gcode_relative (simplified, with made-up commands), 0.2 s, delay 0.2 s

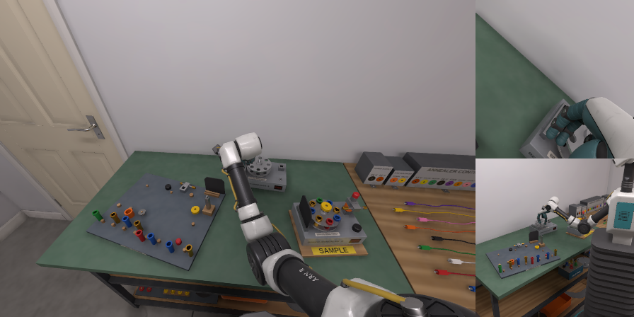R 606 -270 1001, 0 0 -100, 93 -36 0, 39, tips 15 20 124, 24 74 125, 6 74 125, -10 40 66, -21 39 59. Base. Head -22 38. Camera 76 -36 1524, 72 -30 -62, -38 -93 0

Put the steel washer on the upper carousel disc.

G91 G1 X0.0 Y0.0 Z0.0 A0.0 B0.0 C0.0 S39.6
M100 (base) 0.0 0.0 1.1
